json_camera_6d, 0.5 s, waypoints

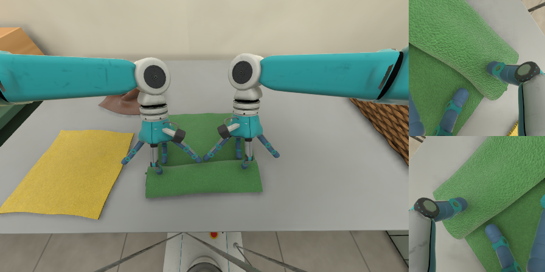R 100 63 390, 3 92 39, -5 -38 92, 33, tips 0 -23 123, 95 0 110, 0 23 123, -93 0 112. L -111 75 383, 0 92 39, 2 39 -92, 33, tips 0 24 123, 96 0 108, 0 -23 123, -95 0 110. Base. Head 0 54. Camera 394, 0 -58 -81
{"right": {"position": [0.100, 0.063, 0.390], "rotation": [-0.998, 0.045, -0.036, -0.050, -0.385, 0.922], "gripper": 0.033, "thumb": [0.000, -0.023, 0.123], "index": [0.095, 0.000, 0.110], "middle": [0.000, 0.023, 0.123], "ring": [-0.093, 0.000, 0.112]}, "left": {"position": [-0.111, 0.075, 0.383], "rotation": [1.000, -0.011, 0.017, 0.020, 0.391, -0.920], "gripper": 0.033, "thumb": [0.000, 0.024, 0.123], "index": [0.096, 0.000, 0.108], "middle": [0.000, -0.023, 0.123], "ring": [-0.095, 0.000, 0.110]}, "base": [0.000, 0.000, 0.000], "head": [-0.001, 0.950]}

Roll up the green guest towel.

{"right": {"position": [0.099, 0.056, 0.372], "rotation": [-0.989, 0.117, -0.089, -0.145, -0.682, 0.717], "gripper": 0.039, "thumb": [0.000, -0.027, 0.123], "index": [0.097, 0.000, 0.108], "middle": [0.000, 0.028, 0.123], "ring": [-0.096, 0.000, 0.109]}, "left": {"position": [-0.111, 0.067, 0.365], "rotation": [0.997, 0.059, -0.039, -0.069, 0.689, -0.721], "gripper": 0.039, "thumb": [0.000, 0.028, 0.123], "index": [0.096, 0.000, 0.108], "middle": [0.000, -0.028, 0.123], "ring": [-0.097, 0.000, 0.108]}, "base": [0.000, 0.000, 0.000], "head": [-0.001, 0.949]}
